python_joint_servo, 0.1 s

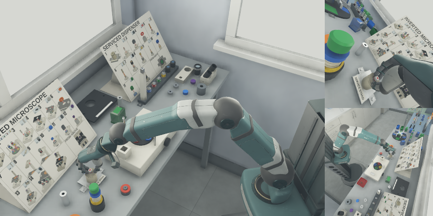R joints 15 33 84 23 -5, 715 -159 914, 5 -7 -100, 98 -19 7, 16, tips 15 31 123, 23 61 124, 6 62 124. Torso joints 489. Base. Camera 586 627 1930, -13 -72 -68, -99 17 1
arm.servo_j([0.257, 0.568, 1.462, 0.399, -0.086])
arm.gripper.move(0.016)
arm.move_thumb(0.015, 0.031, 0.123)
arm.move_index(0.023, 0.061, 0.124)
arm.move_middle(0.006, 0.062, 0.124)
torso.move(0.489)
base.move(0.000, 0.000, 0.000)

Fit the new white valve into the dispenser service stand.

arm.servo_j([0.256, 0.551, 1.451, 0.425, -0.086])
arm.gripper.move(0.018)
arm.move_thumb(0.015, 0.029, 0.123)
arm.move_index(0.023, 0.067, 0.125)
arm.move_middle(0.006, 0.066, 0.124)
